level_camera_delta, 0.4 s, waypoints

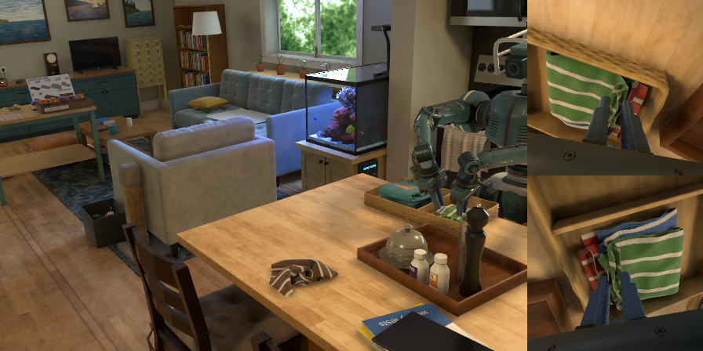R 603 763 1758, 32 95 -1, 73 -24 64, 15. L 660 764 1693, 5 95 30, -74 24 -63, 15. Base. Camera 843, -2 33 94, 100 5 0

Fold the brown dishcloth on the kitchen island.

R524388555487500515500 L556386515487500515500 B500499500
